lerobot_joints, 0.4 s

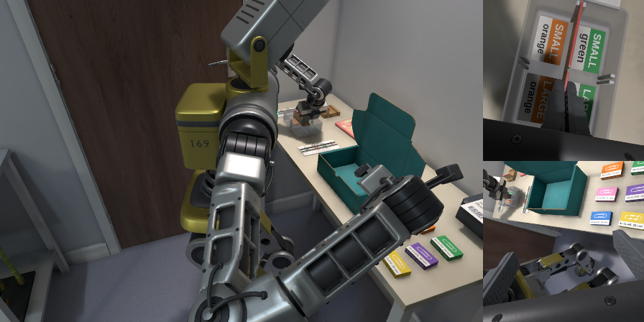R joints -11 76 32 126 -51 78 -4, 317 -234 285, 14 78 -61, 69 -52 -51, 110. L joints 56 97 -88 122 -122 86 147, 224 512 42, -20 46 -87, 92 40 0, 1. Torso joints 382. Base. Camera 116 -741 720, -11 81 -58, 99 10 -4
{"right_j1.pos": -10.8, "right_j2.pos": 76.0, "right_j3.pos": 32.2, "right_j4.pos": 126.2, "right_j5.pos": -51.5, "right_j6.pos": 77.6, "right_j7.pos": -4.3, "right_grip.pos": 100, "left_j1.pos": 55.9, "left_j2.pos": 97.1, "left_j3.pos": -87.8, "left_j4.pos": 122.0, "left_j5.pos": -122.4, "left_j6.pos": 85.8, "left_j7.pos": 147.3, "left_grip.pos": 1, "t1.pos": 381.7, "forward.pos": 0.0, "left.pos": 0.0, "turn_left.pos": 0.0}

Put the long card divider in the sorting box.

{"right_j1.pos": -10.8, "right_j2.pos": 76.0, "right_j3.pos": 32.2, "right_j4.pos": 126.2, "right_j5.pos": -51.4, "right_j6.pos": 77.6, "right_j7.pos": -4.3, "right_grip.pos": 100, "left_j1.pos": 55.8, "left_j2.pos": 97.0, "left_j3.pos": -88.0, "left_j4.pos": 121.9, "left_j5.pos": -122.6, "left_j6.pos": 85.6, "left_j7.pos": 147.5, "left_grip.pos": 15, "t1.pos": 381.5, "forward.pos": 0.0, "left.pos": 0.0, "turn_left.pos": 0.0}
